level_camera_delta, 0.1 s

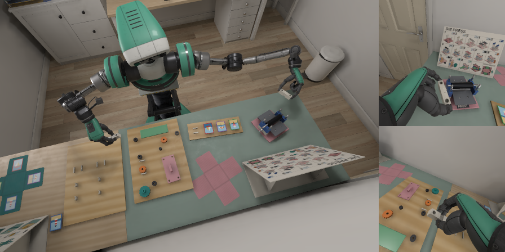R -409 811 335, 31 95 7, 23 0 -97, 11, tips 15 34 124, 24 59 125, 7 60 125, -10 43 56, -22 42 51. L 512 849 605, -48 75 -46, -69 0 72, 43, tips 15 -8 125, 15 -86 125, 6 -45 63, -10 -43 56, -22 -42 51. Base. Camera 1021, -3 90 43, 100 4 0

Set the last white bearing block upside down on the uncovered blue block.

R502498503500500500489t502520493i498490497m499491496r500500500l501499501 L502501503500500500485t502469496i503530496m500500500r500500500l500500500 B485523461
